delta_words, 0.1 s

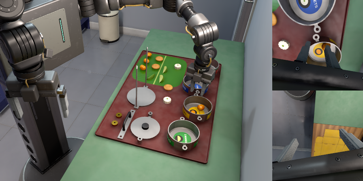R -243 506 510, 0 100 0, 100 0 2, 110. L 280 780 928, 1 100 0, 83 -1 -56, 38. Base. Camera 867, 0 64 77, 100 -1 0

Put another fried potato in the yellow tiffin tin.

R right 0 L left 19 up 5 away 41 ccw 10 tipleft 1 B500500500
